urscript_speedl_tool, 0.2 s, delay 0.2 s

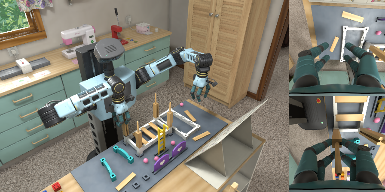R -147 752 862, 2 100 -3, 65 -4 -76, 15, tips 19 -16 130, 19 15 131, -19 6 130, -19 -4 131. L 278 721 1026, 0 100 0, -73 0 -68, 39, tips 19 28 131, 19 -27 131, -19 -27 131, -19 27 131. Base. Camera 923, -2 57 82, 100 4 0

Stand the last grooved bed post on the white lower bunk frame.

speedl(in_tool([0.000, 0.000, 0.002, 0.00, 0.00, 0.00]), a=5) # right
rq_move(254) # right
set_thumb([0.000, 0.000, 0.000]) # right
set_index([0.000, 0.000, 0.000]) # right
set_middle([0.000, 0.000, 0.000]) # right
set_ring([0.000, 0.000, 0.000]) # right
speedl(in_tool([0.000, 0.000, 0.000, 0.00, 0.00, 0.00]), a=5) # left
rq_move(166) # left
set_thumb([0.000, 0.000, 0.000]) # left
set_index([0.000, 0.000, 0.000]) # left
set_middle([0.000, 0.000, 0.000]) # left
set_ring([0.000, 0.000, 0.000]) # left
set_base([0.000, 0.000, 0.00])
